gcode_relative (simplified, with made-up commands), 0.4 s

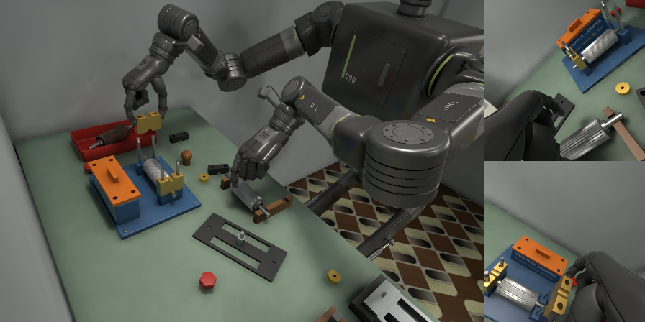R 578 -167 171, -3 15 -99, 98 18 -1, 34, tips 15 13 124, 15 81 125, 7 45 63, -10 42 57, -22 42 51. L 389 20 84, 0 5 -100, -99 -16 -1, 48, tips 15 -4 124, 15 -89 125, 6 -43 74, -10 -40 66, -21 -39 59. Base. Camera 725 467 544, -45 -66 -60, -87 47 14

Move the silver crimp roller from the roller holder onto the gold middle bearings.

T1 G91 G1 X5.0 Y3.9 Z-0.5 A0.0 B0.0 C0.0 S19.3
T2 G91 G1 X-1.3 Y-0.2 Z-6.1 A0.0 B0.0 C0.0 S47.5
